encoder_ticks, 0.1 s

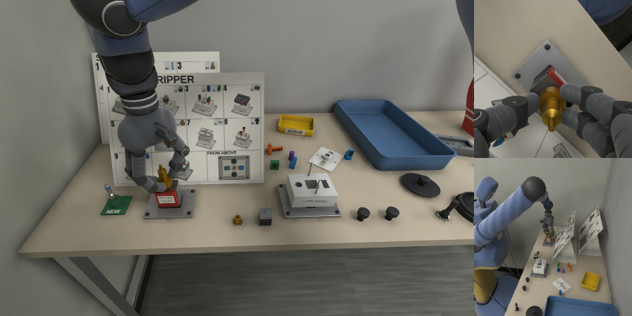R joints 133 10 -107 121 -60 31 75, 523 118 100, 0 0 -100, -63 78 0, 20, tips 0 -26 176, 15 17 177, -15 17 177. Torso joints 455. Camera 140 -12 461, 77 -8 -64, -11 -99 0
3557,2157,833,3427,1368,2398,2900,20,0,-26,176,15,17,177,-15,17,177,455

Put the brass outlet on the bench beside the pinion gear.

3575,2153,814,3428,1396,2405,2637,5,0,-5,167,15,1,171,-15,2,171,455
